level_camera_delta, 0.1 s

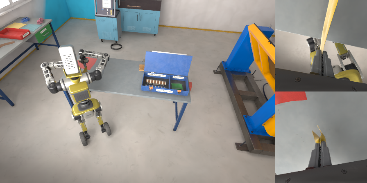R -639 1221 1561, 0 100 0, 99 0 -17, 2. L -675 1221 1342, 0 100 0, 99 0 -16, 2. Base. Camera 1386, 2 73 68, 100 -2 0

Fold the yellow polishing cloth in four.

R511500493500500500499 L511500493500500500498 B500500500
